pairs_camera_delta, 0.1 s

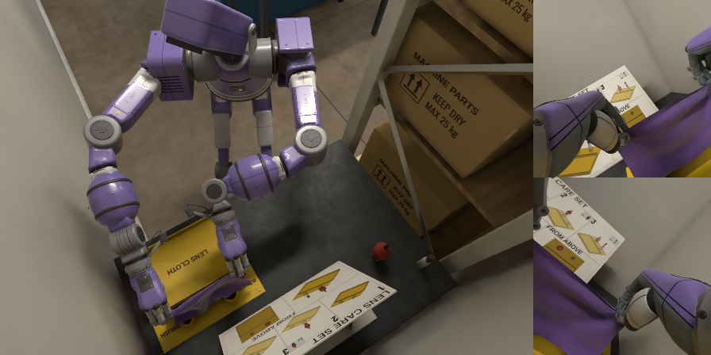R -261 358 928, 17 82 55, 43 44 -79, 0, tips 16 44 122, 20 55 124, 4 56 124, -12 53 122. L -90 253 969, 12 83 55, -37 -48 80, 0, tips 17 -42 122, 21 -57 125, 4 -57 125, -12 -53 122. Base. Camera 1110, -1 -45 -90

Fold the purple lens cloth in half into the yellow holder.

R: position x=+0 y=+0 z=+0 thumb thumb_x=+0 thumb_y=+5 thumb_z=-2 index index_x=+0 index_y=-5 index_z=-2 middle middle_x=+0 middle_y=-1 middle_z=-1 ring ring_x=+0 ring_y=+1 ring_z=+0 | L: position x=+0 y=+0 z=+0 thumb thumb_x=+0 thumb_y=-6 thumb_z=-2 index index_x=-1 index_y=+6 index_z=-2 middle middle_x=+1 middle_y=+2 middle_z=-2 ring ring_x=+0 ring_y=+0 ring_z=+0 | base forward=+0 left=+0 turn_left=+0.0
